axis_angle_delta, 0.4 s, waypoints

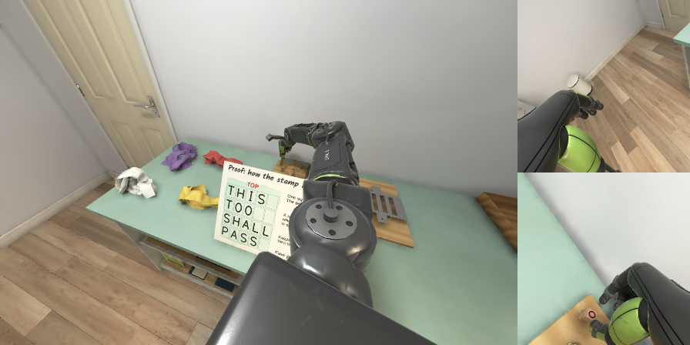R 341 -818 67, 0 0 -100, 55 -83 0, 13, tips 15 27 124, 15 67 125, 6 43 74, -10 40 66, -21 39 60. L 525 267 374, 0 0 -100, -100 0 0, 96, tips 15 12 123, 21 -106 124, 4 -106 125, -13 -107 122, -28 -104 102. Base. Head -60 40. Camera 65 -76 616, 38 -66 -65, -87 -50 0

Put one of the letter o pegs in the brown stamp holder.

right position: 0.0 0.1 -2.5; rotation: 0.24 0.14 -0.96 1.2; thumb: 0.1 0.0 0.0; index: 0.0 0.0 0.0; middle: 0.0 0.0 -0.1; ring: 0.0 0.0 0.0; little: 0.0 0.0 0.0
left position: 0.0 0.0 0.0
base: 0.0 0.0 0.0
head: 0.1 -0.1
